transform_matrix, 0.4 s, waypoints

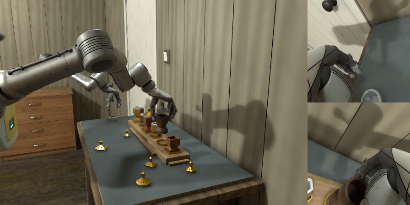R 746 -91 988, -1 0 -100, 97 -26 -1, 51, tips 12 12 134, 26 79 135, 7 79 135, -12 47 60. L 627 451 931, 1 0 -100, -75 -66 0, 74, tips 11 -6 134, 25 -96 136, 7 -96 136, -11 -43 71. Base. Camera 335 -1102 1295, 33 92 -21, 94 -34 -1
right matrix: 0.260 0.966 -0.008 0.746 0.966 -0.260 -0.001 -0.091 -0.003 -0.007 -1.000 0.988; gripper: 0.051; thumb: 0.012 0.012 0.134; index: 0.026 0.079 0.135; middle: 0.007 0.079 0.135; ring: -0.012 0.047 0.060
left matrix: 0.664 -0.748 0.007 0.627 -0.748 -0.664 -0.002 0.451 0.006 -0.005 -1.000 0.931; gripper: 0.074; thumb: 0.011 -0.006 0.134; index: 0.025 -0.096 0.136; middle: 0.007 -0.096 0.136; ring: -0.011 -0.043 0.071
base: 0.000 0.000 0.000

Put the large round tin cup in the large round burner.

right matrix: 0.260 0.966 -0.003 0.750 0.966 -0.260 -0.001 -0.096 -0.001 -0.002 -1.000 0.953; gripper: 0.036; thumb: 0.012 0.022 0.133; index: 0.025 0.073 0.134; middle: 0.007 0.075 0.134; ring: -0.011 0.046 0.060
left matrix: 0.704 -0.710 -0.002 0.620 -0.710 -0.704 -0.002 0.460 0.000 0.003 -1.000 0.898; index: 0.025 -0.095 0.136; ring: -0.011 -0.044 0.071
